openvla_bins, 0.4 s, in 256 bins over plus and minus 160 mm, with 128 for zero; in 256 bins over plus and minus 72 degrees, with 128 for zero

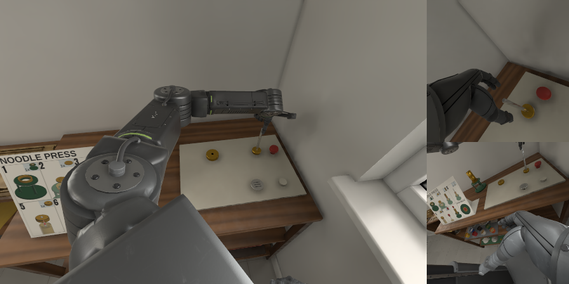R 136 335 354, -89 41 20, 2 -42 91, 81, tips 13 -10 103, 18 89 104, 3 89 105, -11 90 102, -24 88 86. L 206 -68 745, 0 68 74, -18 72 -66, 60, tips 13 -3 105, 20 -74 106, 5 -76 105, -8 -34 56, -18 -33 50. Base. Head 50 47. Camera 1502, 0 -68 -73

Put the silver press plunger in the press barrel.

128 128 128 128 128 128 255 128 128 128 128 128 128 128 128 128 128 128 128 128 128 128 128 134 135 127 128 128 90 129 112 127 127 136 127 128 136 127 128 128 126 129 128 127 128 128 128 128 128
